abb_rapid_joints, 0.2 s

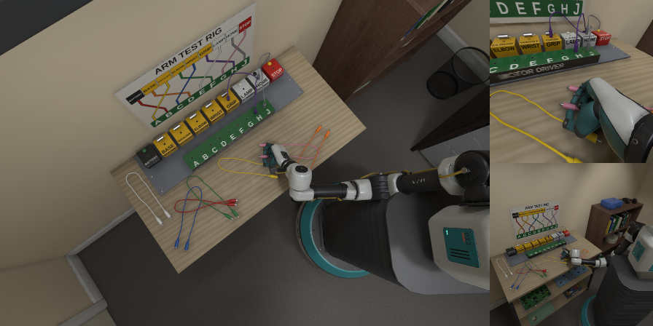R joints 14 -2 83 -43 -70 111, 529 -328 -3, 54 -3 -84, -5 -100 0, 4, tips 18 33 107, 18 59 108, 7 44 74, -10 40 66, -21 39 60. Torso joints 312. Base. Camera 624 -89 1096, -1 -19 -98, -100 3 1
MoveAbsJ [14.0,-1.6,83.4,-43.3,-69.7,110.9], vmax, fine, tool0;
g_MoveTo 4.0;
Set_thumb [18.3,32.6,106.7];
Set_index [18.2,59.5,107.6];
Set_middle [6.6,43.7,73.8];
Set_ring [-10.1,40.3,66.0];
Set_little [-21.5,39.2,59.6];
Set_torso [312.4];
Set_base [0.0,0.0,0.0];

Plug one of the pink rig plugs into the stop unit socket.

MoveAbsJ [14.0,-1.5,82.7,-43.4,-69.4,111.3], vmax, fine, tool0;
g_MoveTo 3.7;
Set_thumb [17.2,32.1,106.7];
Set_index [18.0,56.0,107.7];
Set_middle [6.6,43.7,74.0];
Set_ring [-10.2,40.3,65.6];
Set_little [-20.9,39.3,58.9];
Set_base [0.1,-0.1,0.0];
